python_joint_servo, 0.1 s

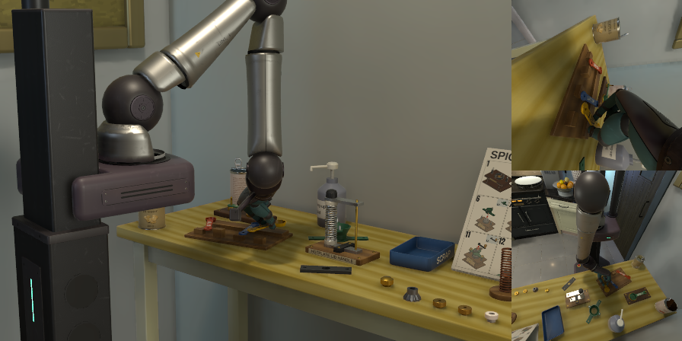R joints 9 55 -12 129 -72 -66 -52, 421 37 816, 64 10 -76, -8 99 7, 3, tips 15 32 124, 16 57 126, 7 44 69, -10 41 61, -21 40 55. Torso joints 702. Base. Camera -663 -1308 1281, 60 77 -19, 79 -62 0
arm.servo_j([0.162, 0.953, -0.205, 2.252, -1.256, -1.145, -0.900])
arm.gripper.move(0.003)
arm.move_thumb(0.015, 0.032, 0.124)
arm.move_index(0.016, 0.057, 0.126)
arm.move_middle(0.007, 0.044, 0.069)
arm.move_ring(-0.010, 0.041, 0.061)
arm.move_little(-0.021, 0.040, 0.055)
torso.move(0.702)
base.move(0.000, 0.000, 0.000)

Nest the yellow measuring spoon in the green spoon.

arm.servo_j([0.080, 0.872, -0.120, 2.350, -0.943, -1.088, -0.909])
arm.gripper.move(0.000)
arm.move_thumb(0.016, 0.041, 0.122)
arm.move_index(0.017, 0.048, 0.123)
arm.move_middle(0.007, 0.044, 0.067)
arm.move_ring(-0.010, 0.041, 0.058)
arm.move_little(-0.021, 0.040, 0.053)
